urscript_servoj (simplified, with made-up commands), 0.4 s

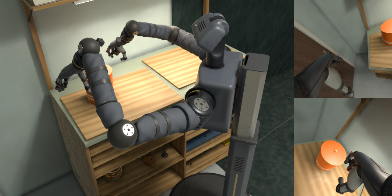R joints 91 33 -65 100 -122 101 -116, 590 -139 275, 2 -1 -100, 99 -14 2, 30, tips 16 16 107, 16 77 108, 6 43 74, -10 41 66, -21 39 59. L joints 116 59 -72 96 85 -99 36, 519 321 405, 0 0 -100, -100 0 0, 96, tips 15 12 123, 21 -106 124, 4 -106 125, -13 -107 122, -28 -104 102. Torso joints 641. Base. Camera -138 1104 1056, 34 -73 -59, -92 -38 -6
right: servoj([1.5922, 0.5792, -1.1388, 1.7388, -2.1345, 1.7692, -2.0268])
right: rq_move(176)
right: set_thumb([0.016, 0.016, 0.107])
right: set_index([0.016, 0.077, 0.108])
right: set_middle([0.006, 0.043, 0.074])
right: set_ring([-0.010, 0.041, 0.066])
right: set_little([-0.021, 0.039, 0.059])
left: servoj([2.0184, 1.0349, -1.2549, 1.6809, 1.4860, -1.7255, 0.6240])
left: rq_move(0)
left: set_thumb([0.015, 0.012, 0.123])
left: set_index([0.021, -0.106, 0.124])
left: set_middle([0.004, -0.106, 0.125])
left: set_ring([-0.013, -0.107, 0.122])
left: set_little([-0.028, -0.104, 0.102])
set_torso([0.641])
set_base([0.000, 0.000, 0.0000])

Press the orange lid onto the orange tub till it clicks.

halt
